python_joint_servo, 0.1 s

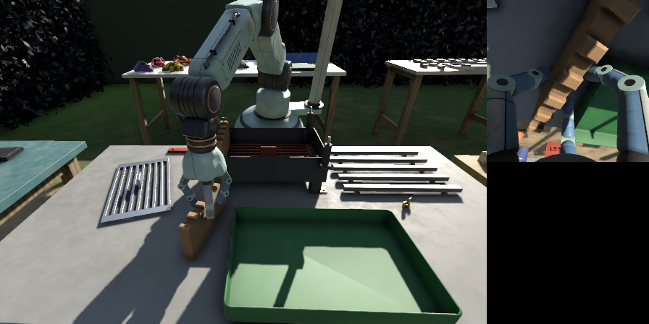R joints 26 40 69 6 61 -96, 537 -271 75, 1 0 -100, 39 92 0, 51, tips 0 -35 146, 28 17 146, -29 17 146. Torso joints 163. Base. Camera 996 -228 451, -86 8 -50, 10 99 -2
arm.servo_j([0.459, 0.699, 1.200, 0.100, 1.057, -1.671])
arm.gripper.move(0.051)
arm.move_thumb(0.000, -0.035, 0.146)
arm.move_index(0.028, 0.017, 0.146)
arm.move_middle(-0.029, 0.017, 0.146)
torso.move(0.163)
base.move(0.000, 0.000, 0.000)

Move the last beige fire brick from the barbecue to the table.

arm.servo_j([0.461, 0.683, 1.191, 0.099, 1.082, -1.670])
arm.gripper.move(0.050)
arm.move_thumb(0.000, -0.034, 0.146)
